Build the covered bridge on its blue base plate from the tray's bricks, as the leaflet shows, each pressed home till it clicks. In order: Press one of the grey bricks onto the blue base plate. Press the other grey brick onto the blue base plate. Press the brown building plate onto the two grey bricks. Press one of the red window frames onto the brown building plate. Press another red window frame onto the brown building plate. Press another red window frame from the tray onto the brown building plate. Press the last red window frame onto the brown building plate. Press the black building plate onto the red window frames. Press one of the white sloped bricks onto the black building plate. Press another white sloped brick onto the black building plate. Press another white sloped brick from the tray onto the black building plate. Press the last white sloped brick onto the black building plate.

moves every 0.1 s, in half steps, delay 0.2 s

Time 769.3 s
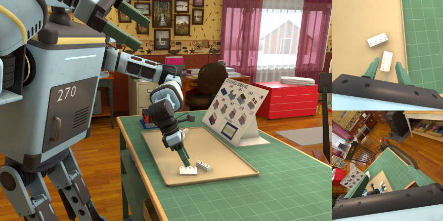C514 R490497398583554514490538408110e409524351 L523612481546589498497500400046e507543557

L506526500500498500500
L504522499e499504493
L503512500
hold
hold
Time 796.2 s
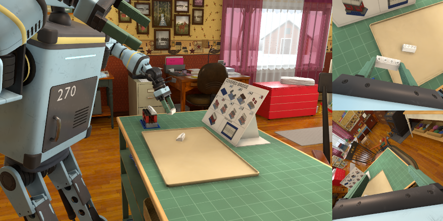C514 R490497398583554514490538408110e409524351 L508594605544589485468500405063e420507634

L405496565500450506500e408482466
L412506561500452506500e423490467
L437520545499468504500e452500480
L463526525499486504500e479508490
L484518513e492506497
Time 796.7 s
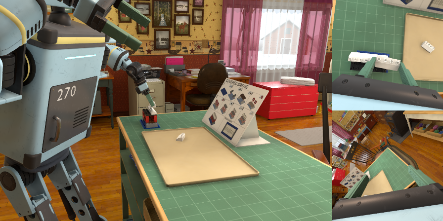C514 R490497398583554514490538408110e409524351 L482591623543590507516500401063e393501625

Le497502500
hold
hold
hold
hold
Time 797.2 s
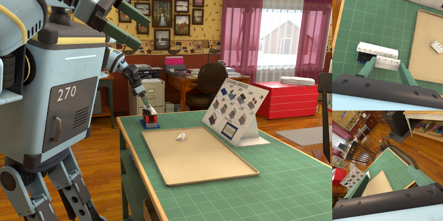C514 R490497398583554514490538408110e409524351 L477594627541591509522500402063e390502624

L500516500501500501500
L499532501501500504500
L499528501
L501518501
L503510500
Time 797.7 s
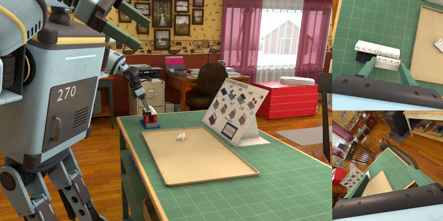C514 R490497398583554514490538408110e409524351 L477599627540591510522501402063e391504625

L503506500
hold
hold
L500500500
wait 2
L500502500
L500508500
L500512500
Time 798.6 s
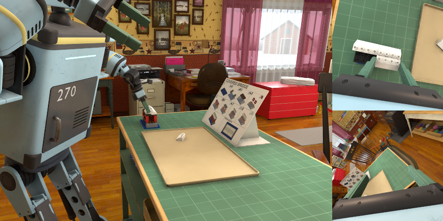C514 R490497398583554514490538408110e409524351 L478601627540591510522501402063e392506626

L500516500499500501500
hold
hold
hold
hold
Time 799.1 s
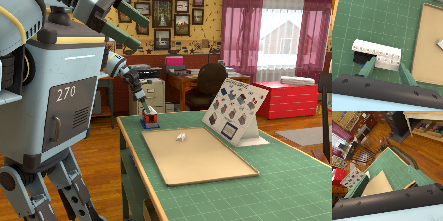C514 R490498398583554514490539408110e409524351 L478602627540591510522501402063e393507626

hold
L500516500
L500520500499500504500
L500520500
L500518500
L500520500
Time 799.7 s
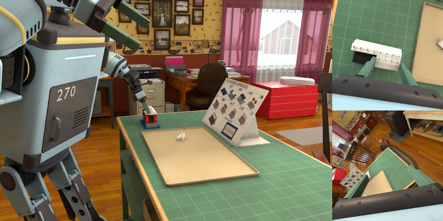C514 R489497398583554514490539408110e409524351 L478602627539591510522501402063e393507627

L500520500
L500520500
L500522500
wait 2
L500510500
L500500500497500503513
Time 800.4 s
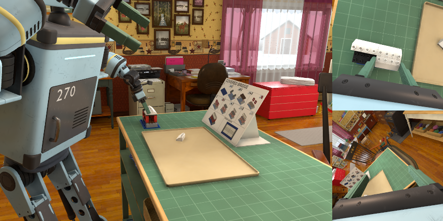C514 R489498397583554514490539408110e409524351 L478603627540591510522501402063e393508627

L500498500
hold
hold
L500496500
L500476500
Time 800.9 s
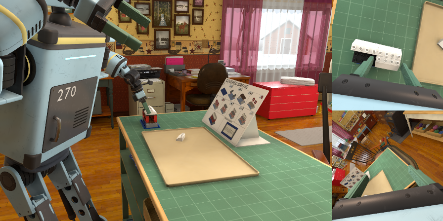C514 R490497398583554514490538408110e409524351 L478602627539592509522500402076e394507627

L501452496501502501500
L512434483500516503500
L524426468499534507460e518442493
L536432454500548508460e528458500
L544442443501556510460e540478509
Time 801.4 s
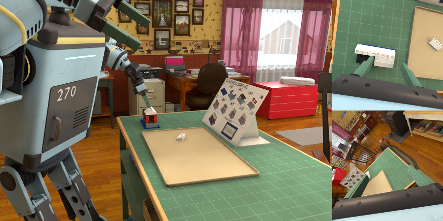C514 R490497398583554514490538408110e409524351 L480590624538593506513501401076e394499625

L549454435500558511460e554496518
L550466434501558513469e565510523
L553474431504560510500e576518526
L556482431506558509500e586524525
L556490431506558509500e599534521
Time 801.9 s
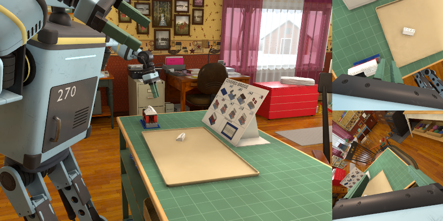C514 R490497398583554514490538408110e409524351 L494576606524596488455501410014e411495629

L556498431507558510500
L556508434508558509500
L554520436508558506500
L553532437510558504500
L549544441510558504500
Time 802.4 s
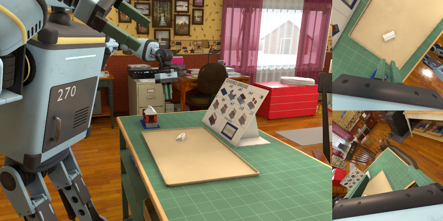C514 R490497398583554514490538408110e409524351 L508576588509599486417500444014e434503633

L544558448510558502500
L537568458511558500500
L530578468511558500500
L523582478510554499500
L514580486509546497500
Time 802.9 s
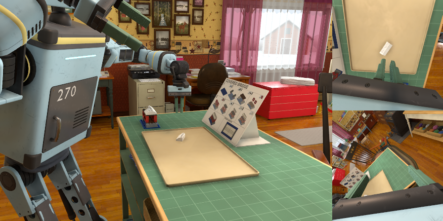C514 R490497398583554514490538408110e409524351 L520591574500600493400500497014e460520628

L509572492507536499500
L503554497504520499500
L501532501
L500512500
L500502500
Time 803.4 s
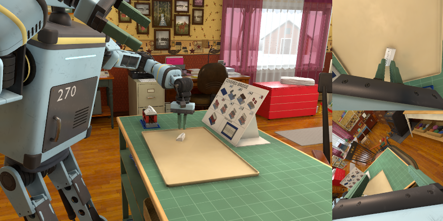C514 R490497398583554514490538408110e409524351 L523611571500600500404500529014e470531622

L500500500
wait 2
L501518499
L503536500
L503536500
L503524500
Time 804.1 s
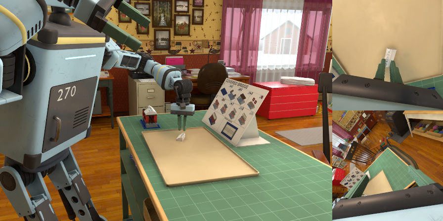C514 R490497398583554514490538408110e409524351 L524613571500600500404500529014e470532622

L500514500
hold
hold
hold
hold
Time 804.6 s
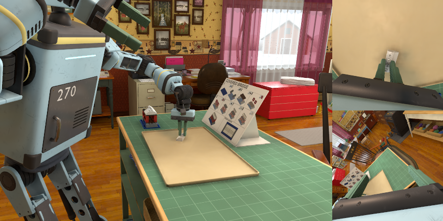C514 R490497398583554514490538408110e409524351 L524618571500600500404500529014e471535621

L500500500500498500486
L500498500
L500498500500500500500
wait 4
L499470501
L496436504
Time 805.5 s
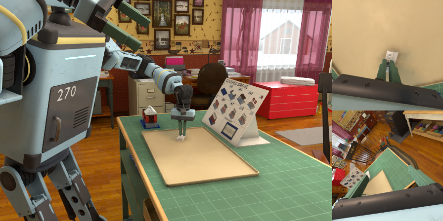C514 R490497398583554514490538408110e409524351 L524618571500600500404500529009e471534621

L487408518500492500500
L476398535500484500500
L463404556499482501500
L450418574500482503500
L441438586500482503500e409428530
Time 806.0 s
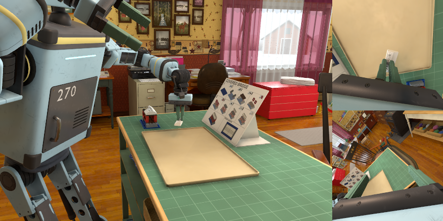C514 R490497398583554514490539408110e409524351 L520597577501600500402501521009e465525626

L437452593500480500500e395434524
L435466597500480500500
L432478600499480501500
L432488600499482501500
L432496602500482500500
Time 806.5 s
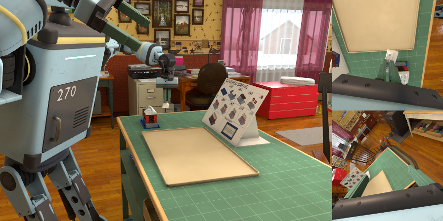C514 R490497398583554514490539408110e409524351 L501582605500600500400500501009e433502633

L432506602500480500500e424470488
L434514601500480500500e435484488
L437524598501482501500e449492491
L441534591503482500500
L457540565
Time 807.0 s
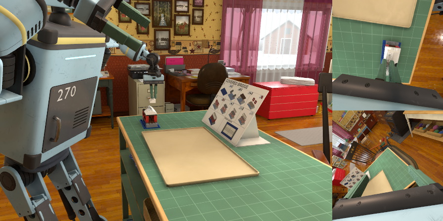C514 R490497398583554514490539408110e409524351 L484584630500600499401500485009e416495630

L476538538500496500500
L491522517
hold
hold
L499500499
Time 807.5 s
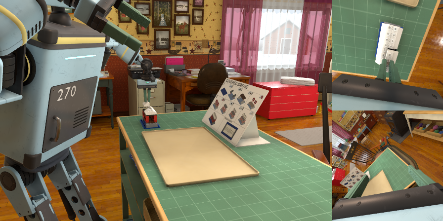C514 R490497398583554514490538408110e409524351 L476592643500600500402500478009e411496630

hold
hold
hold
L496520501
L494536503501502501500
L496532501
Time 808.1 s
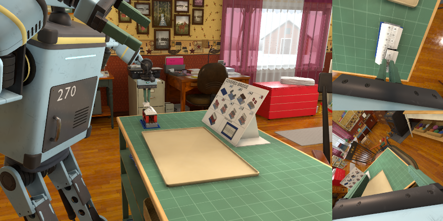C514 R490497398583554514490538408110e409524351 L476592643500600500402500478009e411495630

L501518499501500499500
L503510497
L503506497500500500500
hold
hold
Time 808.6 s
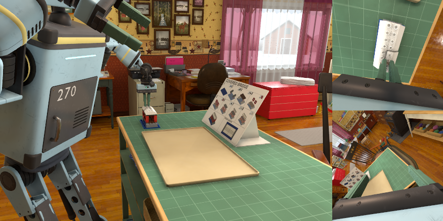C514 R490497398583554514490538408110e409524351 L475599643500600501402500479009e414497631

hold
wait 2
L501502499
L503502500
hold
hold
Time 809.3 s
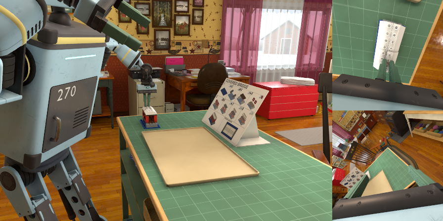C514 R490497398583554514490538408110e409524351 L476599643500600501402500479009e415497631

hold
L500502500
hold
L499502499
hold
L500502500
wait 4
L500500500500500500510
L500500500500500500507
hold
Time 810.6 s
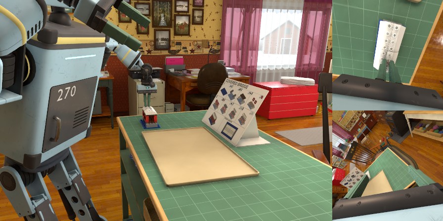C514 R490497398583554514490538408110e409524351 L476599643500600501402500479009e415497631

hold
hold
L500494500
L500488500
L500490500
L499496499
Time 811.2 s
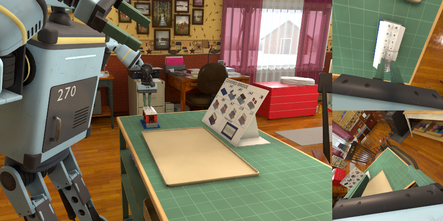C514 R490497398583554514490538408110e409524351 L476598643500600501402500479016e414497631

L486500497e483500497
L475500494
L479500496
hold
hold
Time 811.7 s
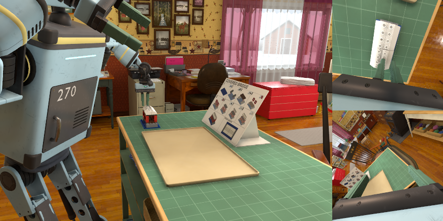C514 R490497398583554514490538408110e409524351 L472597642500600501402500479016e411496630

L501500501500500500484
hold
hold
hold
hold
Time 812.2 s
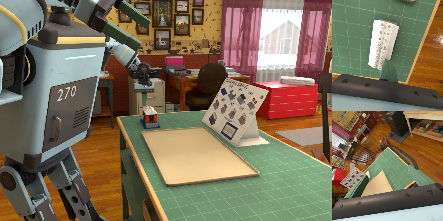C514 R490497398583554514490538408110e409524351 L472597642500600501402500479000e410496630

L500506500
L500510500
hold
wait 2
L500504500
L500510500
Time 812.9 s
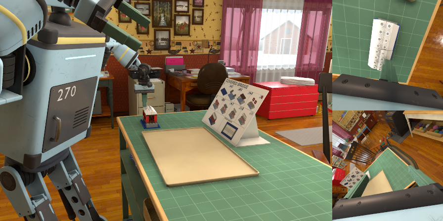C514 R490497398583554514490538408110e409524351 L472599642500600501402500479000e411496630

L500512500
L499514499
L499518499
L499518499
L499520499
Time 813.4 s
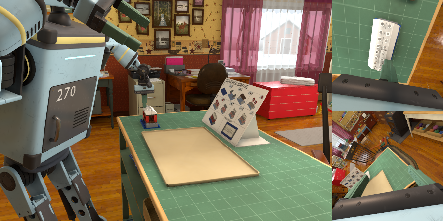C514 R489497398583554514490539408110e409524351 L472599642501600501402501479000e411497630

hold
L500518500
L500520500
hold
hold
L499510499
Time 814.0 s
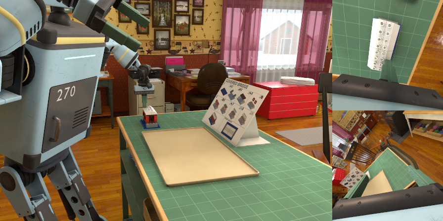C514 R489498397583554514490539408110e409524351 L472600642501600501402501479000e412497630

L499498499
L499480499
L501458499499500501540
L499438499499500501540
L499424499500500500540e468478484
L500416500500500500540e466476483
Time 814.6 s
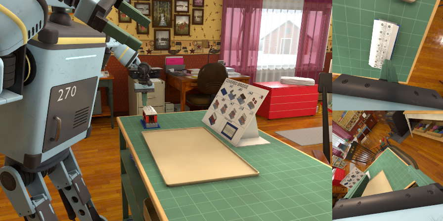C514 R490497398583554514490538408110e409524351 L472596642500600500402500479006e410495629

L500416500500500500535e472476483
L500430500
L500450500
L500474500
L500492500
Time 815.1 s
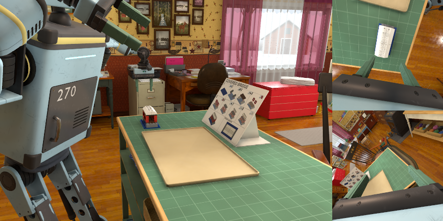C514 R490497398583554514490538408110e409524351 L472574642500600501402500478070e402488625

hold
hold
hold
hold
hold
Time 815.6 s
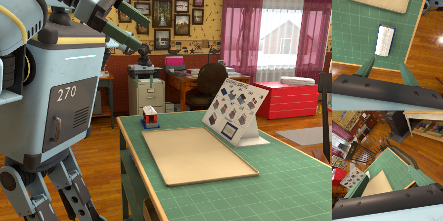C514 R490497398583554514490538408110e409524351 L472570642500600501402500478070e401487624

hold
hold
hold
hold
hold
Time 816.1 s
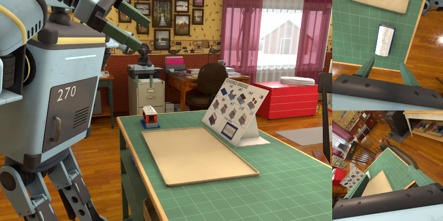C514 R490497398583554514490538408110e409524351 L472570642500600501402500478070e401487624

done
